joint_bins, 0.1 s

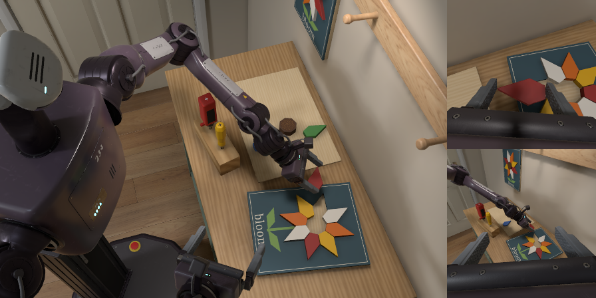R joints 49 62 -27 127 -56 24 -109, 424 -53 487, 14 91 -39, 99 -10 14, 110. L joints 19 62 -49 96 -12 -32 -101, 571 342 95, 71 3 -71, 3 -100 -1, 81. Torso joints 839. Base. Camera 525 -348 1340, -17 49 -86, 96 26 -4

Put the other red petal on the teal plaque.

128 128 128 128 128 128 128 255 132 118 125 119 132 129 121 164 128 128 128 128
